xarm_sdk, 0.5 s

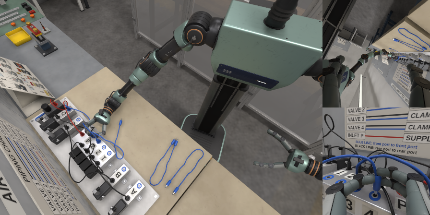R 518 -597 914, 100 1 7, -1 -99 16, 3, tips 0 -10 127, 12 8 131, -12 12 133. L 301 188 1058, -23 -91 -35, 93 -10 -36, 126, tips 0 75 145, 12 -74 147, -12 -74 147. Base. Camera 693 -143 1780, -48 -18 -86, -39 92 2
right.set_servo_cartesian([518.0, -596.6, 914.1, 66.8, -80.1, 113.2])
right.set_gripper_position(18)
right.move_thumb(0.0, -9.8, 127.2)
right.move_index(11.5, 7.8, 131.3)
right.move_middle(-11.5, 12.3, 133.0)
left.set_servo_cartesian([301.3, 187.8, 1057.6, -133.6, 59.9, 126.2])
left.set_gripper_position(850)
left.move_thumb(0.0, 75.1, 145.5)
left.move_index(11.5, -74.1, 146.5)
left.move_middle(-11.5, -74.1, 146.5)
base.move(0.0, 0.0, 0.0)

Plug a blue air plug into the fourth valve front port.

right.set_servo_cartesian([515.2, -596.2, 915.0, 66.8, -80.1, 113.1])
right.set_gripper_position(0)
right.move_thumb(0.0, 6.0, 117.3)
right.move_index(11.5, -6.5, 121.1)
right.move_middle(-11.5, -7.7, 120.2)
left.set_servo_cartesian([301.4, 187.4, 1057.6, -133.7, 60.0, 126.1])
